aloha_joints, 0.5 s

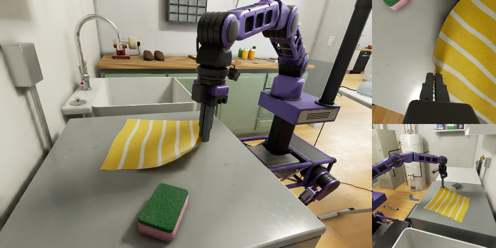R joints -33 59 -1 43 1 77 13, 597 367 80, 3 1 -100, 33 -94 0, 2. Torso joints 73. Camera 769 762 319, -27 -86 -44, -96 27 5
[-0.575, 1.026, -0.020, 0.751, 0.013, 1.336, 0.227, 0.03, 0.073]

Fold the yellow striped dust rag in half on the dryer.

[-0.544, 0.794, -0.089, 1.031, 0.063, 1.317, 0.504, 0.00, 0.073]
